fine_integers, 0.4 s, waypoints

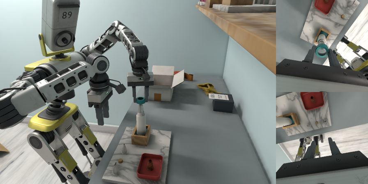R 390 -253 242, 0 0 -100, 8 -100 0, 42. L 471 -47 232, 0 0 -100, -94 -34 0, 41. Base. Camera 713 -821 632, -28 87 -41, 95 30 -2
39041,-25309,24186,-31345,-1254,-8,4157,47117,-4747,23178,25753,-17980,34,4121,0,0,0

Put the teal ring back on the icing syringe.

39086,-25228,24202,-31374,-1236,17,4157,47069,-4620,21362,25752,-17978,42,111,-13,0,0
